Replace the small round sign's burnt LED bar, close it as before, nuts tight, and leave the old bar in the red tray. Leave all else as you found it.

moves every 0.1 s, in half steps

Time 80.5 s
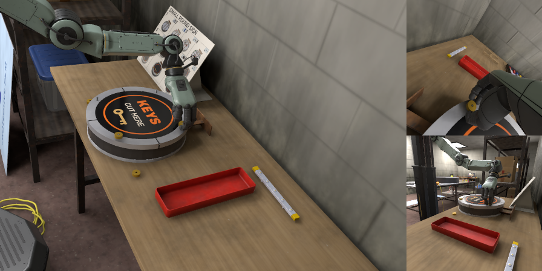C535 R507699548500600499545499411025t520534648i531578650m508578650r487548579e410628545

Rt500503500i500495500m500495500
Rt500503500i500495500m500495500
Rt500498500i500499500m500495500
Rt500504499i499497499m500498499
Rt501515496i498493497m500495497r500500497
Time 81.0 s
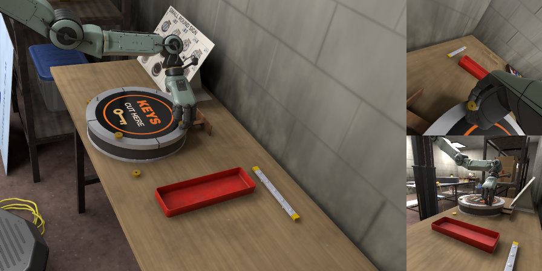C535 R507699548500600499545499411020t520534649i531574650m508573650r487548579e410628545

Rt502519494i498491497m500493496r500500496
R500500500500496500500t502518495
R500498500500482500500i499491497r500500497
R501498498500464500500r500500497
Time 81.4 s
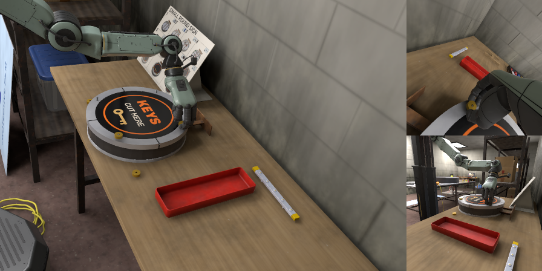C535 R507699548500600499548500412018t520537648i531574650m508573649r487548576e408631544

R501498498501450498500i499490497r500500497
R500498500501442498500r500501497
R500500500500438500500t501518495m500493497r500501497
R500500500500438500500t502520494i498489497m499491497r500501497
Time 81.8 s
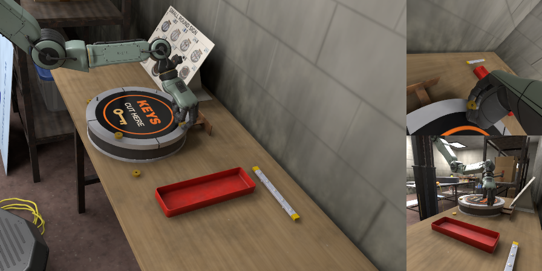C535 R507699548500600499577499437017t520537648i531574650m508573649r487549571e398644537

R500500500502436499500t502523492i498487496m499490496r500501497
R500500500502436501500t502524492
R500500500500440500500r500502499
R500500500500444500500
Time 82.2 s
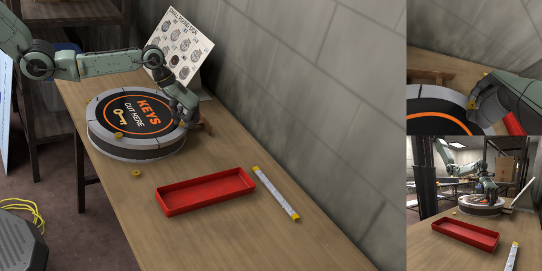C535 R507699547500600500598500480016t520537648i532574650m507572649r487550568e393649530

R500498500502462499500r500501499
hold
Rt503521493i497488496m500491496
Rt502516495i498490497m500494497
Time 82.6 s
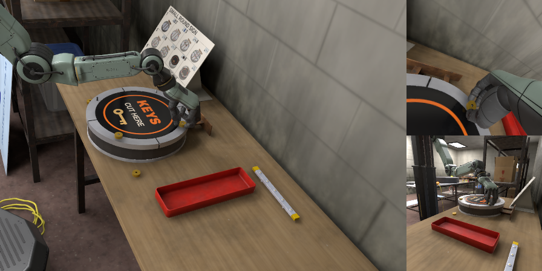C535 R507699547501600501600499502017t519537648i531574650m507572649r487552567e392650527

Rt502514496i498492498m500495498
Rt501506499i500497499m500498499
Rt500501500i501500500m500499500
Rt500500499m500500499
R498500499t500500499i500501500m500501500
Rt500500499
Rt500498500i499503500m500502500
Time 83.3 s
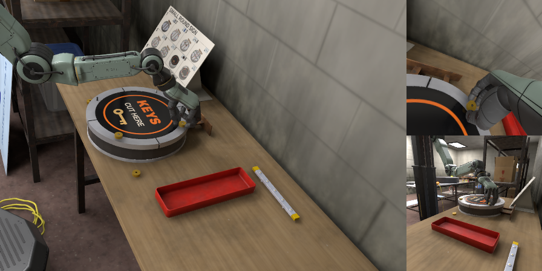C535 R507699547501600501600499502021t519535648i532576650m508575650r487552567e392650527

Rt500494501i499508500m500508500r500499503
Rm500509500r500498506
Rt500497500i500503499m500505500r500499506
Rr500499507
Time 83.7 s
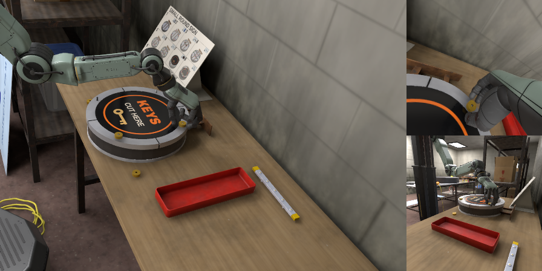C535 R507699547501600501600499502034t519530648i531583650m508583650r487550573e392650527

Ri500499500r500499506
R502500499m501499500r500499505
R516500488499500502500r500499503
R533498474
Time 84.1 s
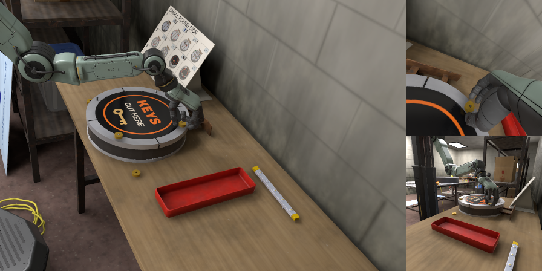C535 R510699546500600500600500502033t519530648i531582650m508582650r487548580e394649527

R545498476499500502500
R549498490
R542498513t501503500
R529500536t502503500
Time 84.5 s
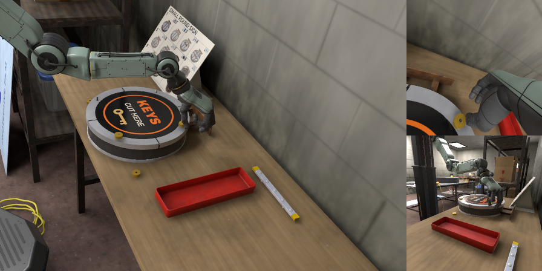C535 R519699545499600500600501502033t518530648i531582650m509582650r487548580e403640527

R512500556
R498500564
R473500536t501499501
R456498495
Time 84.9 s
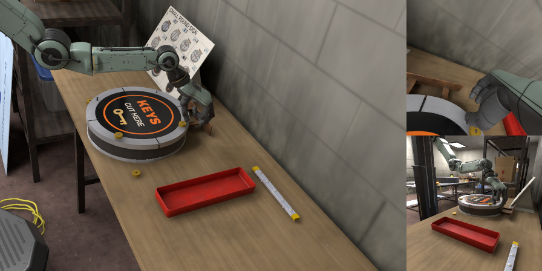C535 R518699555499600500600501502032t520531649i531582650m509582650r487548580e404639532

R453500469t500499500
R464500460500500500500
R485502454t496499500
R508504452t493500500
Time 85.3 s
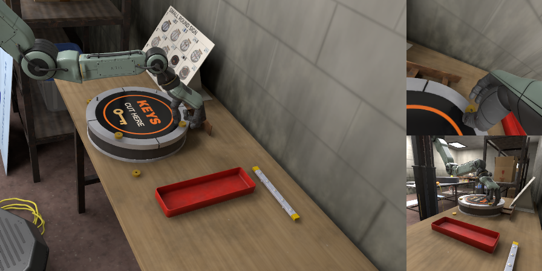C535 R511699547500600500600500502038t523525650i531582650m509582650r487548580e396647528

R532502464t493503499
R547500483t495506498
R545498511t499507499
R531498536
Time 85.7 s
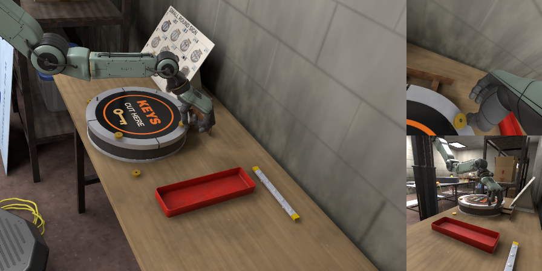C535 R519699545499600500600501502032t516531648i531582650m509582650r487548580e403640527

R513498554t502500500
R497498560t503499500
R474500532t502498500
R456500495
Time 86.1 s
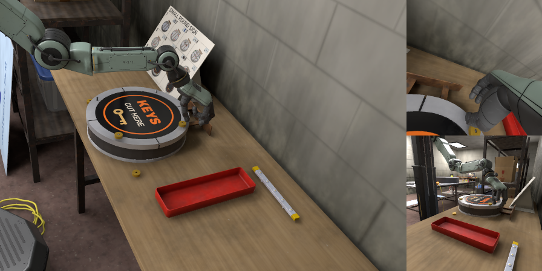C535 R518699555500600499600500502032t519531648i531582650m509582650r487548580e404639532

R453502469
R464500460
R485500454t496498501
R506502452t493499501
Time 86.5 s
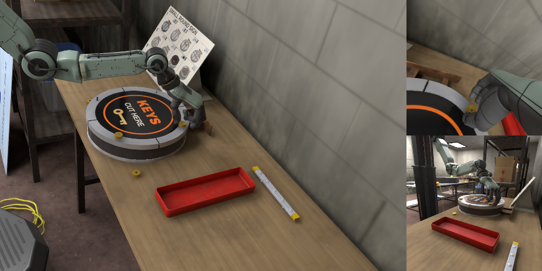C535 R510699548500600500600500502036t524527649i531582650m509582650r487548580e396647528

R532500464t493503500
R547500483t495506499
R543498511t499506499
R530500534t502503499
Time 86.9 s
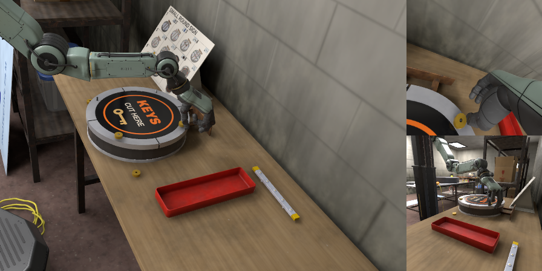C535 R519699545499600500600501502032t516531649i531582650m509582650r487548580e403640527

R513498554t503500500
R499498560
R476500532
R454500494
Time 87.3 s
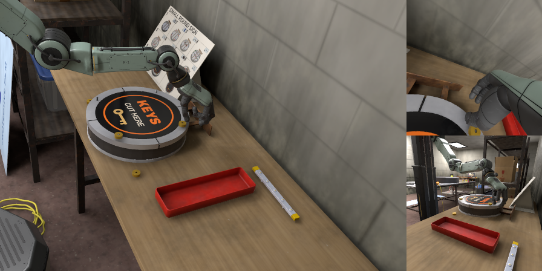C535 R517699554500600499600500502032t519530649i531582650m509582650r487548580e404639532

R443502468
R444500458
R464502466
R488502486t497499500
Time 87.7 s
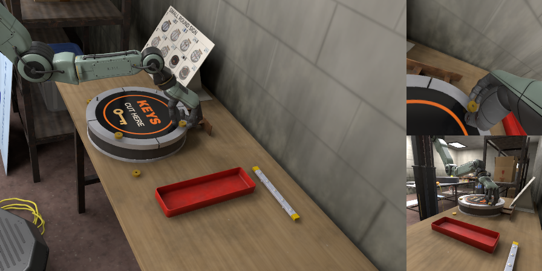C535 R507699548500600500600500502032t520530649i531582650m509582650r487548580e393649528

Rt499500500
hold
R501500498
R515498484
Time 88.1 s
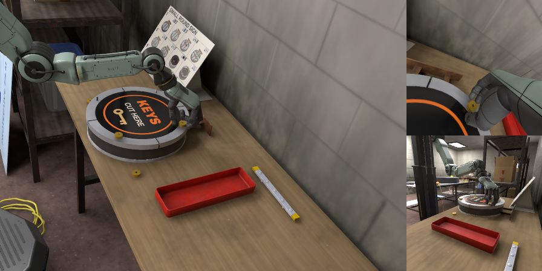C535 R508699548500600500600500502033t519530649i531582650m509582650r487548580e393649528

R532498470
R545500474
R549500490t501501500
R542498513
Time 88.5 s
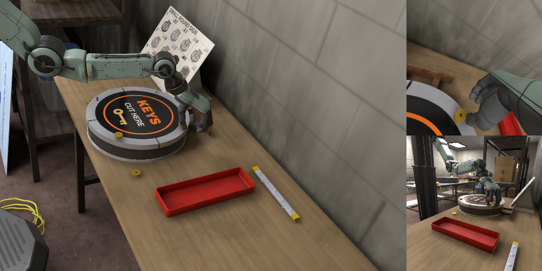C535 R518699543499600500600501502033t519529649i531582650m509582650r487548580e401642526

R529500536
R513500554
R496500563
R475500536
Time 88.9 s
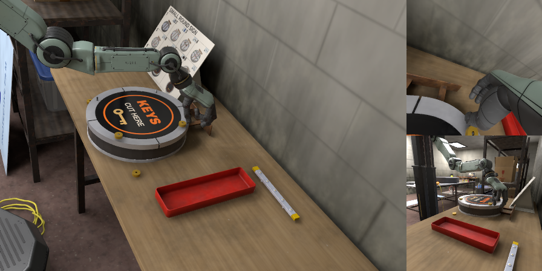C535 R519699554499600500600501502032t520530649i531582650m509582650r487548580e406637531

R455498497
R453500469
R464500460
R485502454t496498500
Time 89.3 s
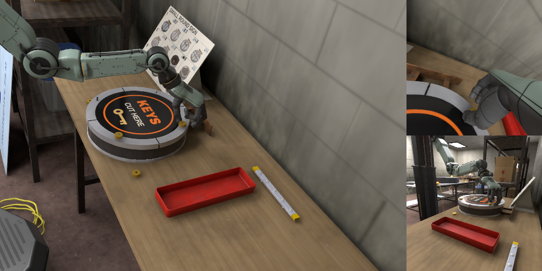C535 R510699549500600500600500502034t526529649i531582650m509582650r487548580e397646529

R506502452t492498499
R532500462t491502499
R547500483t494506499
R545498511t498506499
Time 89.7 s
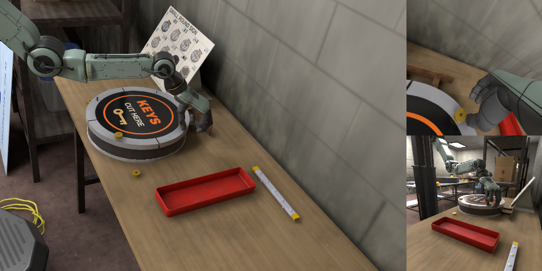C535 R516699543499600500600501502035t516528649i531582650m509582650r487548580e401643526

R531500534t501503500
R513498554t503500500
R496498561
R473498534
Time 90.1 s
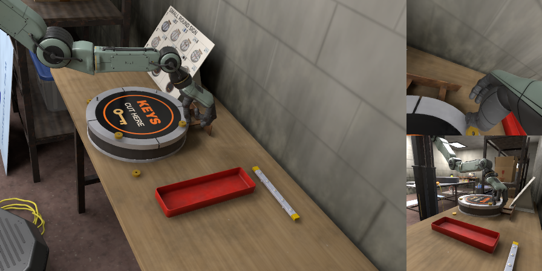C535 R519699554499600500600501502032t519530648i531582650m509582650r487548580e406637532

R456500495
R453502469
R464500460
R485502454
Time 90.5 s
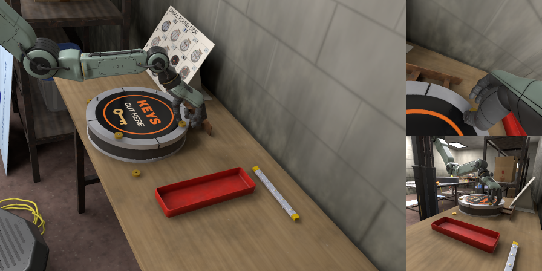C535 R510699549500600500600500502034t525529649i531582650m509582650r487548580e396646529

R507502450t493499500
R532500462t493503500
R547500483t495506499
R545498511t499506499
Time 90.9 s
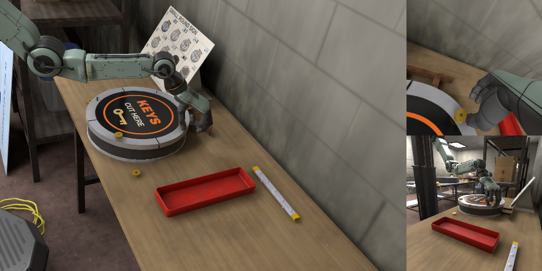C535 R516699543499600500600501502034t517528649i531582650m509582650r487548580e401643526

R531498534t501503500
R513498554t502500500
R497500560
R474500532t502499500
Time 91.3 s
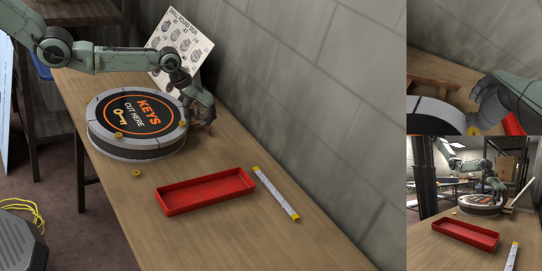C535 R519699554499600500600501502032t519531648i531582650m509582650r487548580e406637532

R456498495
R453500469
R464500460
R485502454t496497500
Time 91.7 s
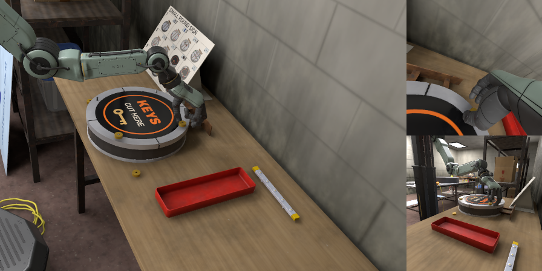C535 R510699549500600500600500502034t525529649i531582650m509582650r487548580e396646529

R509502450t492498500
R532500462t492502500
R547500483t495506499
R543500511t499506499
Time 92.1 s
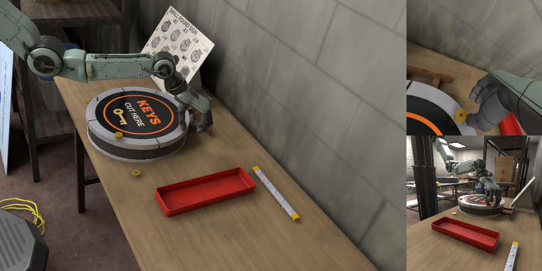C535 R518699543499600500600501502034t517529649i531582650m509582650r487548580e401643526

R529500536t501503500
R513498554t502501500
R499498560t503499500
R474500532t503498500
